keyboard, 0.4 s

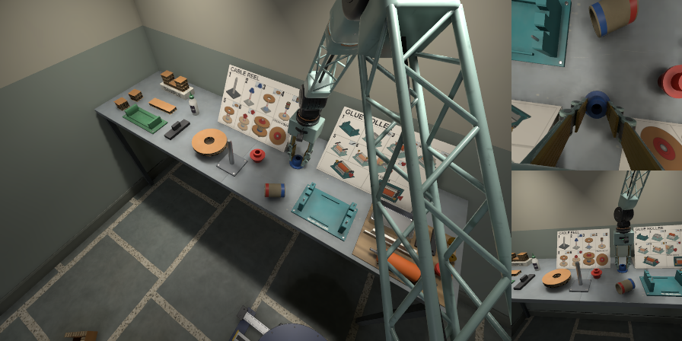R 200 827 689, 0 100 0, -84 0 55, 49. Base. Camera 864, 0 80 60, 100 0 0

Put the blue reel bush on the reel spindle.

> a1 r20 x10
